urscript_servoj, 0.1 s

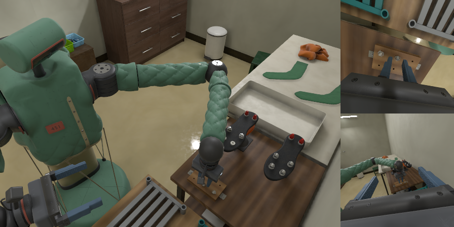R joints 53 35 -17 127 -81 60 -11, 621 -82 406, 17 98 -7, 98 -17 9, 110. L joints 88 61 -86 117 -90 92 -24, 686 310 58, 0 0 -100, -98 -19 0, 27. Torso joints 487. Camera 969 -133 928, -54 48 -70, 66 75 1
servoj([0.9223, 0.6045, -0.2937, 2.2118, -1.4064, 1.0538, -0.1876]) # right
rq_move(0) # right
servoj([1.5330, 1.0683, -1.4936, 2.0366, -1.5779, 1.6099, -0.4111]) # left
rq_move(192) # left
set_torso([0.487])

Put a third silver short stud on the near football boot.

servoj([1.5257, 1.0680, -1.4963, 2.0378, -1.5853, 1.6033, -0.4099]) # left
